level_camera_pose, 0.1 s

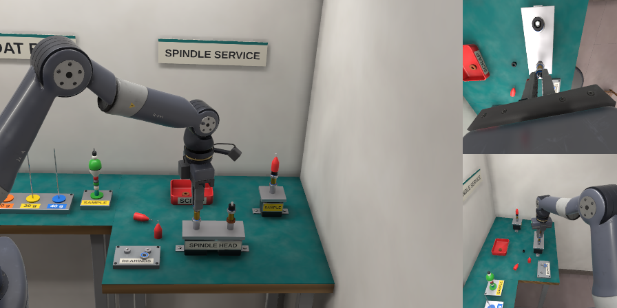R -38 779 1190, 0 100 0, 31 0 -95, 12. Base. Camera 921, 3 48 88, 100 -6 0
R491695547500600500531500405012 B500500500

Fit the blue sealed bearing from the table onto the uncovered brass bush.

R490700547500600500531500405012
